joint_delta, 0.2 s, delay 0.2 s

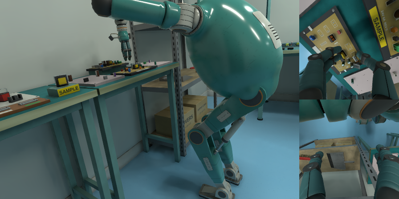R joints 53 110 40 136 -31 113 167, 220 -283 1036, 1 -1 -100, 0 100 -1, 126, tips 0 -75 146, 12 74 147, -12 74 147. L joints 124 82 -80 115 -75 89 30, 475 226 884, 1 0 -100, 86 -51 0, 36, tips 0 27 146, 12 -26 147, -12 -26 147. Torso joints 332. Base. Camera -321 1001 949, 62 -73 -29, -78 -61 -12

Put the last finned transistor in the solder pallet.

R501500500499501501500500 L518423501501473548349501t500499500i500500500m500500500 B500500500
